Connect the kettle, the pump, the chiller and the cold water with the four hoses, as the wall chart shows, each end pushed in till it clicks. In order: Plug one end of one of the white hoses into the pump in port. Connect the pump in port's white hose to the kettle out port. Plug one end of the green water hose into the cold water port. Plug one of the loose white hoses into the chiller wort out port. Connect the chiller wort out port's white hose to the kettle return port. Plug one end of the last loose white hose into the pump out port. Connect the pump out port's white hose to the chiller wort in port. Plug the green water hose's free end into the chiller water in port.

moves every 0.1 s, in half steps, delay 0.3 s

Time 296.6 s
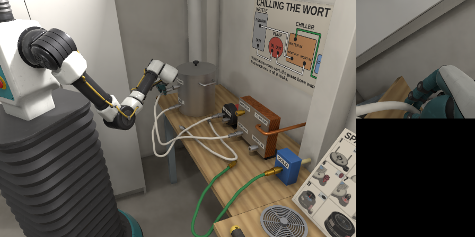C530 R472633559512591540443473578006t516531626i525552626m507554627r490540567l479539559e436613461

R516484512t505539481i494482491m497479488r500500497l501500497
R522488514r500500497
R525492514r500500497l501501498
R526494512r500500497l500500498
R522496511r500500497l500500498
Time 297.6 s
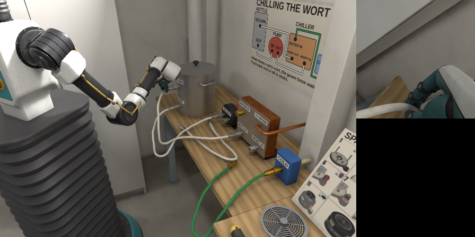C530 R474631561511591540443473578002t515535624i524550625m508554627r490540559l479540553e439611464

R488498495m497478487
R488496495r499501499l500501499
Rr499501499
hold
R493496496r500502499
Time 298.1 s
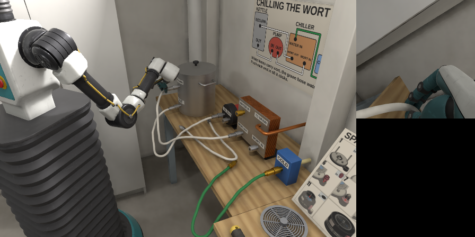C530 R473631561512590541443473578002t515535624i523550625m506554627r490541556l478542551e437613462

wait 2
R497498500t504534484i496486493m498482489r500500501l500500501
R502498501t502517493i499499498m500496495r500500503l500500503
R502498501t500496499i500515500m500512498r500499505l501498506
R498494499t499488500i499519501m499517499r500498505l501497507
R495476493t500485501i500519500m499517500r500499504l500499503
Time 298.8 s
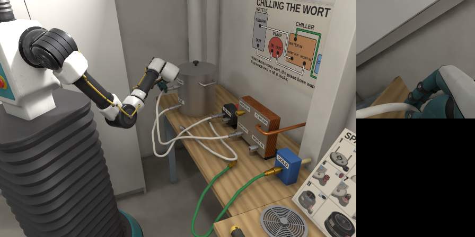C530 R473632561512590541443473578003t516535624i526550625m508555627r490543557l478542552e437612462

R493460483500504500500t500488501i499510500m499509500l500500502
R492448482500510500500t500496500m500502500r500500502l500500502
R491444486500516500500m500499500r500500502
R491448495500520500500t500501500r500500502
R492454501500520500500t500501500
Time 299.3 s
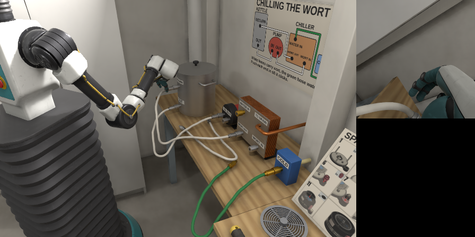C530 R473625558513590541446472579036t515521624i524572625m506573625r490542563l478540558e438613460

R493462502500518500500r500499501l501500500
R494468500500516500500r500499501
R496482499
hold
hold
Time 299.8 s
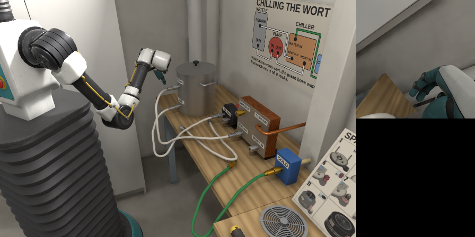C530 R471614558520590538461472588035t515522624i523572625m506572625r490541565l479539559e433614463

hold
B499495500
B497487500
B494478499
B492471499
R504496493500500500500 B491464499
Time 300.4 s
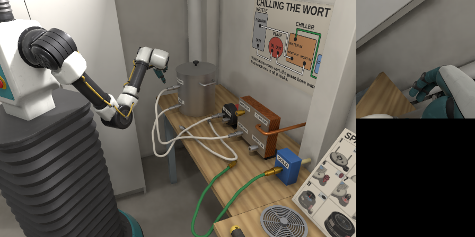C530 R473614557520590537461473588035t515522624i523572625m506572625r490541565l479539559e434614462

B490459498
B489457498
R496498502 B489457498
B490459499
B491462499
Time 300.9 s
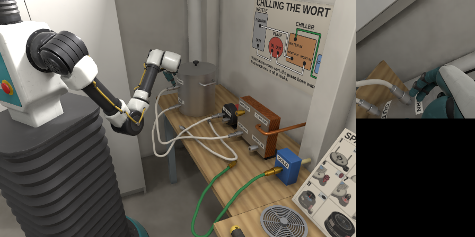C530 R489614542520591537461473588035t515522624i523572625m506572625r490541565l479539559e449614448

B492468499
B494476499
B496485499
hold
hold
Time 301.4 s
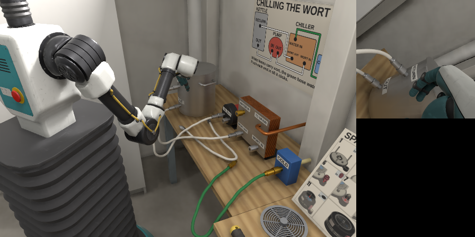C530 R503614528521591537462472588035t515522624i523572625m506572625r490541565l479539559e462614436

hold
hold
hold
hold
hold
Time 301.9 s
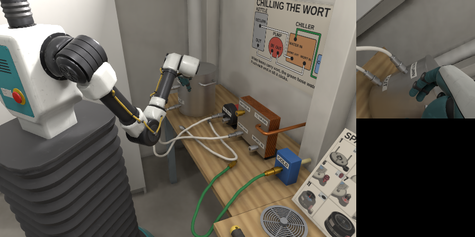C530 R503614528521591537461473588035t515522624i523572625m506572625r490541565l479539559e463614434

hold
hold
hold
hold
R514508478498496499500t500505500i500496500m500495500
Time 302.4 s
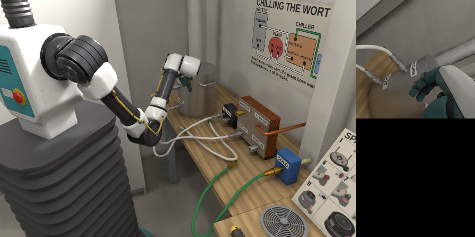C530 R504614527521591537462473588035t515522624i523572625m506572625r490541565l479539559e463614434

R531520455498492499500
R542530436498488499500i500496500
R548536428497488497500t500503500
R551538425496488499500t501511497i500495499m500495498r500500498l500500498
R551538425496486499500t500503499i500499499m500498499r500499500l500499500
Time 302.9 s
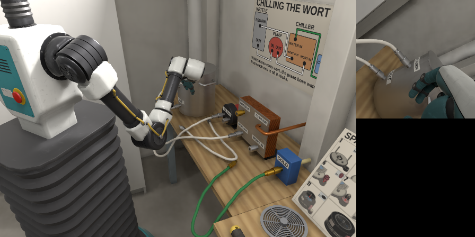C530 R509618519520591537457474586026t515526624i523568625m506567625r490541565l479539559e472613422

R550538427496486499500t500498501i500500501m500501501r500500501l500500501
R550540427494488500500t499494502i500502501l500500501
R552542426494490500500
R552540426494490500500
R551540428494490500500
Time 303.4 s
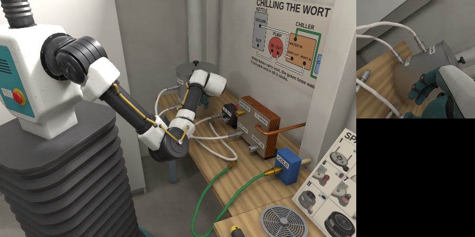C530 R523629499516592535447478582023t515528624i523566626m506566625r490540566l479539560e489603398

R550542429493492502500
R548542428493492502500
R547540430494494500500
R544540430494496500500
R544540430496496502500
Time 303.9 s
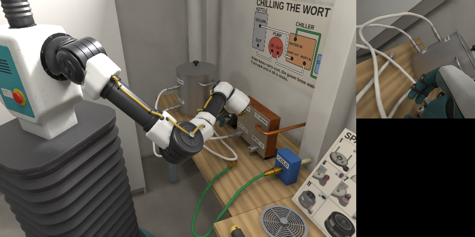C530 R537641480512594532440482578024t515527625i523567625m506566626r490540566l479539560e497592387

R542538433497496500500
R538536437497496500500
R531532445
R522522459
R511510478498500499500
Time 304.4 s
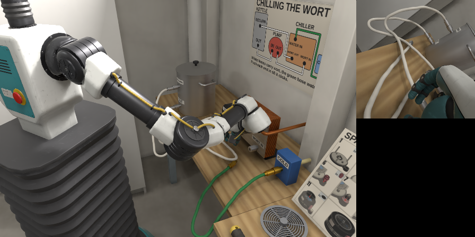C530 R549653462510595529438483576024t515527625i523567625m506566626r490540566l479539560e500588386

R502502491
hold
R497496500
R499496502498498499500
R497500503498492496500
R496506505497486492500
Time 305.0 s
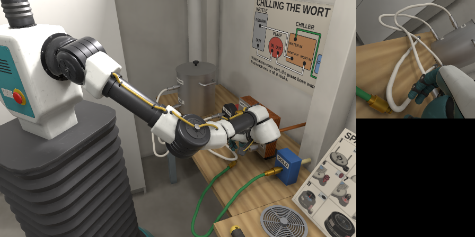C530 R553656456511595529437484576024t515527625i523567625m506566626r490540566l479539560e500588387

R495510506495480490500
R495510506495478490500
R493508505496480489500
R493510505496480489500
R495510503498478490500
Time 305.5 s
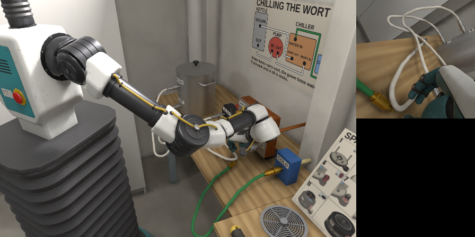C530 R552658457512595528428489569024t515527625i523567625m506566626r490540566l479539560e500590393

R495508506499478489500
R496508505499480489500
R493510505499480489500
R498518506498482490500
R501522508498486493500
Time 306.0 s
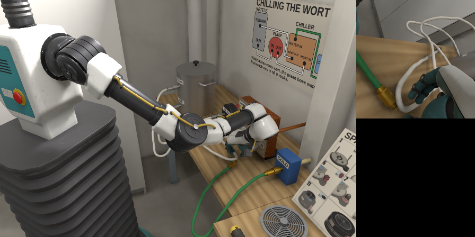C530 R552662458517594529415499552024t515527625i523567625m506566626r490540566l479539560e499593399

R501526511
R501524508
R499514504
hold
hold
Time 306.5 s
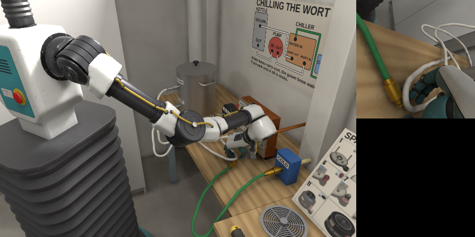C530 R552668460518594530410504543024t515527625i523567625m506566626r490540566l479539560e499594409

Rt500507500i500495500m500494500
hold
Rt500506500i500495500m500494500
Rt500505500i500495500m500494500
Rt500506500i500495500m500493499
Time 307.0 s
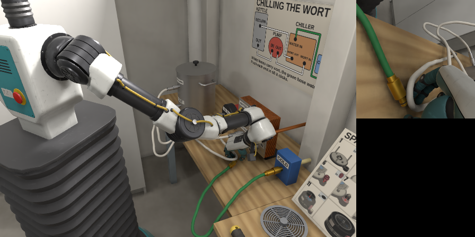C530 R553670461518594530410504543016t515532625i523563626m506562626r490540566l479539560e499594410

Ri500494500m500492499
Rt500503499i500494500m500496498
Ri500494500
Ri500493499
Ri500492498
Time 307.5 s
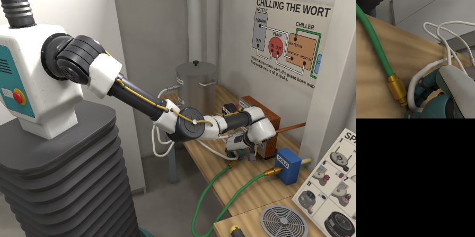C530 R553670461518594530410504543010t515534626i524557626m507560628r490540566l479539560e499594410

Rt500511497i499495498m499493497
Rt501520494i497493497m499489495r500500497l501500498
Rt502522493i497492497m499488495
Rr500500497l501500497
Ri498491496m499488494r500500497
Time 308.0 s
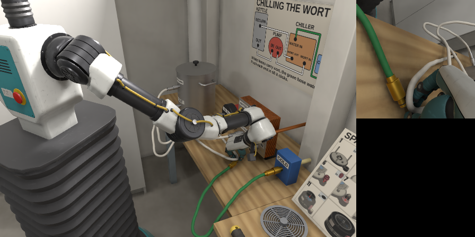C530 R553670461518594530410504543008t515533625i524551626m507560627r490540566l479539560e499594410

Rt502522492i497490496m499487494r500500497l501500497
R497490500t502523492r500500497
R493474502496506505500t502523491m499486493r500500497l500500498
R489460501491512508500t502524491i498489495l500500498
R486452501488516511500t502525490r500501497l500501498
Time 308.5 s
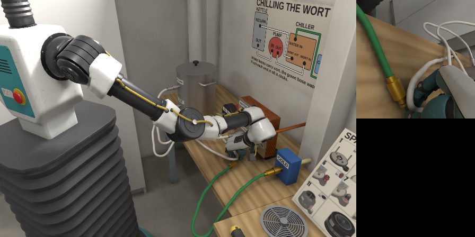C530 R553670461518594530410504543006t515535625i523552626m507560627r490540561l479539555e499594410

R486450501488518514500i497488495m498485493
R487448502488518514500t502525490l500501499
R486448504490516512500t502526490r499501499l500501499
R488448505490516512500t503527489
R489450504490516512500i497487494m500484492r499501499l500501499
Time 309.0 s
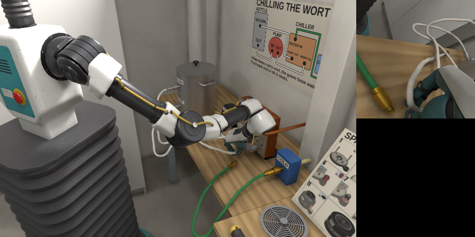C530 R550660461513597520416500554005t515535625i524551625m506559627r491541557l479540552e499593403

R489448504490516512500t503528488i497486494r500502499
R489448504490516512500t504529488
R488448505490518515500t503529487
R489448507490518515500t503530487m497483491
R489448507491516513500
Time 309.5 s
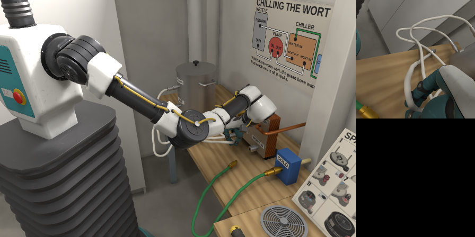C530 R547646462503600507426497567004t515536625i526551625m508559627r490543556l478542551e501590399

R490448505491516513500t504531486i494486494m497482491
R489448504491516513500t505534483i493484492m498480489
R488448505491516513500t506536482i492483492m500479489
R489448507493516515500
R489448507493516515500
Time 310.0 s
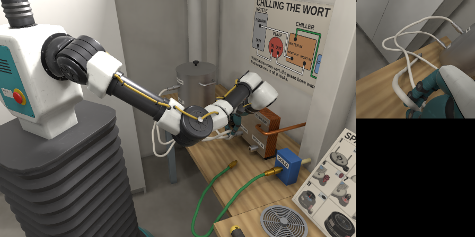C530 R544633463491600499438495578002t514537624i526550625m506559627r490543556l478542551e504586398

R490446505491516516500
R490446505491516516500
R492446506493516515500
R490444505494516516500
R492442503494518516500
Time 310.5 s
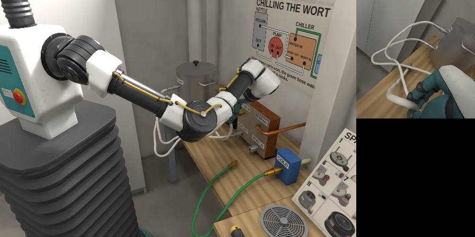C530 R542621464478597495449493586001t513538624i526550625m504559627r490543556l478542551e507581397

R493442505494518516500
R493442505494516516500
R492440506494516516500
R494438508497516516500
R495438506497516516500
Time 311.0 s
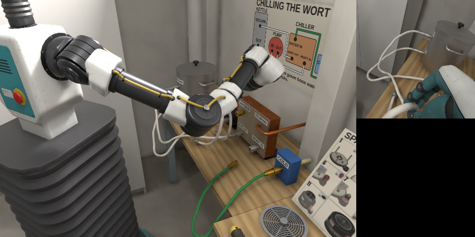C530 R540607466463593494465492593001t512538624i526549625m504559627r490543556l478542551e510576396

R496436505497516516500
R495438503497516516500
R495438503499516517500
R493440505499516517500
R496438505499516517500
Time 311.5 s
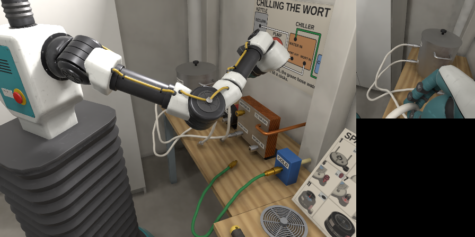C530 R539590468448585498481491598001t512538624i526549625m504558627r490543556l478542551e512570395

R495438506499516517500
R495444503500516516500
R495452503500512513500
R494472500
R496490502500502503500
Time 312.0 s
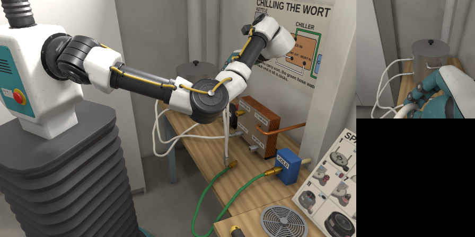C530 R538576469436577505496491599001t512538624i526549625m504558626r490543556l478542551e514564393

hold
hold
hold
hold
hold
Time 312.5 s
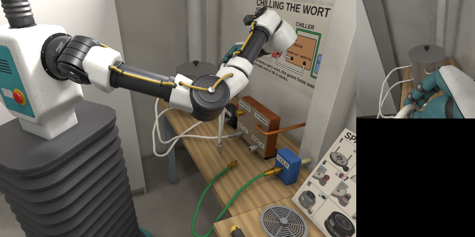C530 R538571470433574508501490600001t512538624i526549625m503558627r490543556l478542551e514563392

R494498498
hold
hold
hold
hold
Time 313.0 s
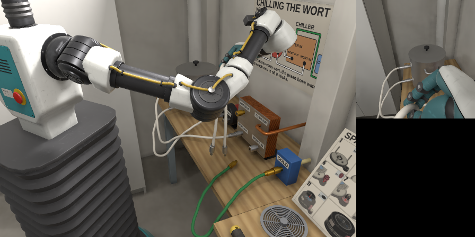C530 R537571469433574508501490600001t512538624i526549625m503558626r490543556l478542551e514563392

hold
R497496500
hold
hold
hold
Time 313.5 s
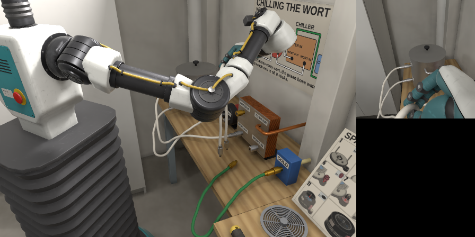C530 R537571470433574508501490600001t512538624i526549625m503558627r490543556l478542551e514563392

hold
hold
hold
hold
hold
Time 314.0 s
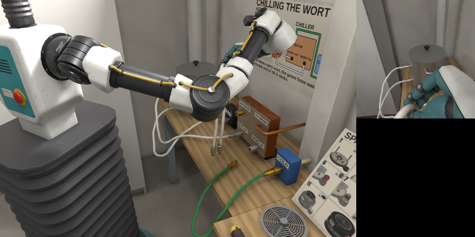C530 R537571470433574508501490600001t512538624i526549625m503558626r490543556l478542551e514563392

hold
hold
hold
hold
hold
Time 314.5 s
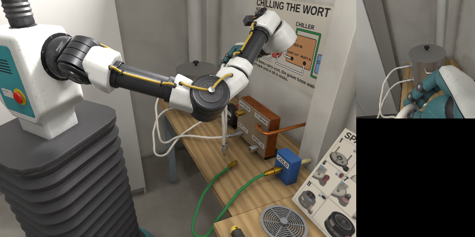C530 R537571470433574508501490600001t512538624i526549625m503558627r490543556l478542551e514563392

hold
hold
hold
hold
hold
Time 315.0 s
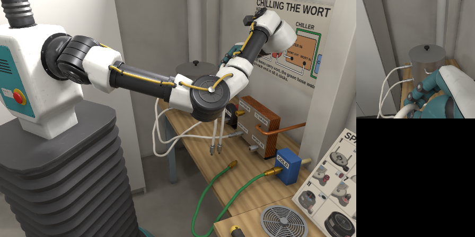C530 R537571470433574508501490600001t512538624i526549625m503558626r490543556l478542551e514563392

hold
hold
hold
hold
hold
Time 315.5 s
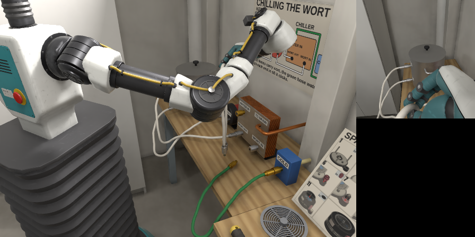C530 R537571470433574508501490600001t512538624i526549625m503558627r490543556l478542551e514563392

hold
hold
hold
hold
hold
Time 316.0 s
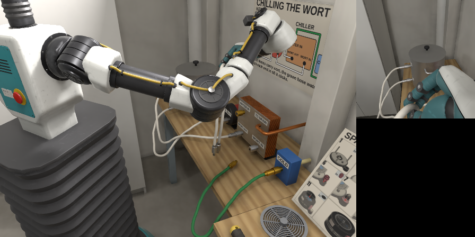C530 R537571470433574508501490600001t512538624i526549625m503558626r490543556l478542551e514563392

hold
hold
hold
hold
hold
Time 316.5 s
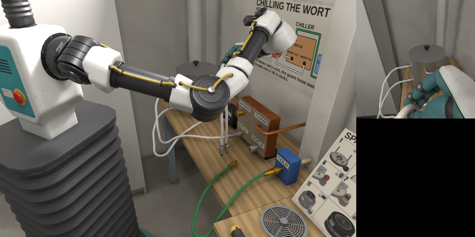C530 R537571470433574508501490600001t512538624i526549625m503558626r490543556l478542551e514563392

hold
hold
hold
hold
hold
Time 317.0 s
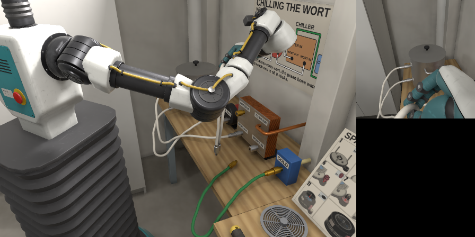C530 R537571470433574508501490600001t512538624i526549625m503558627r490543556l478542551e514563392

hold
hold
hold
hold
hold
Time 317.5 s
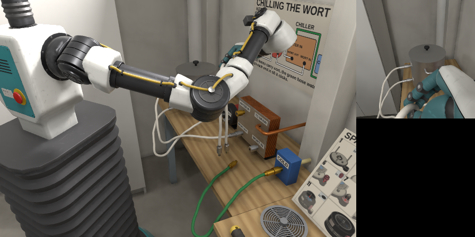C530 R537571470433574508501490600001t512538624i526549625m503558626r490543556l478542551e514563392

hold
hold
hold
hold
hold
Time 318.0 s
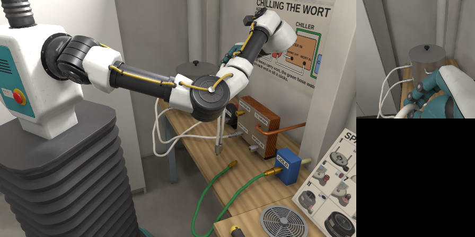C530 R537571470433574508501490600001t512538624i526549625m503558626r490543556l478542551e514563392

hold
hold
hold
hold
hold
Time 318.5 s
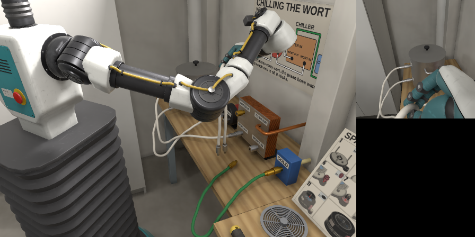C530 R537571470433574508501490600001t512538624i526549625m503558627r490543556l478542551e514563392

hold
hold
hold
hold
hold
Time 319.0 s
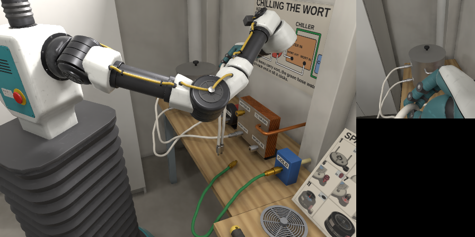C530 R537571470433574508501490600001t512538624i526549625m503558626r490543556l478542551e514563392

hold
hold
hold
hold
hold
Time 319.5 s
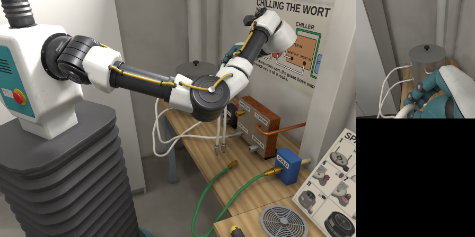C530 R537571470433574508501490600001t512538624i526549625m503558627r490543556l478542551e514563392

hold
hold
hold
hold
hold
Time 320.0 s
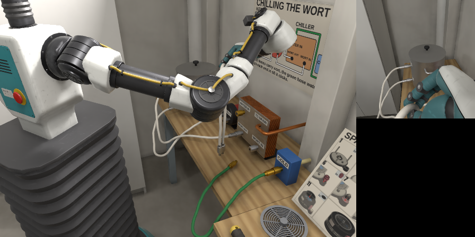C530 R537571470433574508501490600001t512538624i526549625m503558626r490543556l478542551e514563392

hold
hold
hold
hold
hold
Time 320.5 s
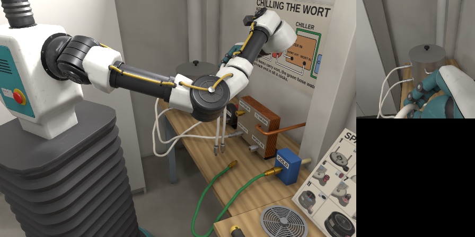C530 R537571470433574508501490600001t512538624i526549625m503558627r490543556l478542551e514563392

hold
hold
hold
hold
hold
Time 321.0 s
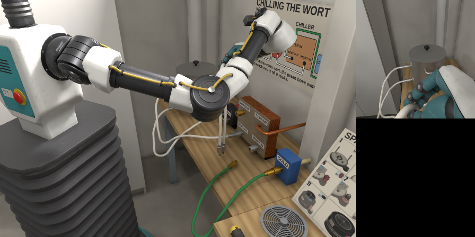C530 R537571470433574508501490600001t512538624i526549625m503558626r490543556l478542551e514563392

hold
hold
hold
hold
hold
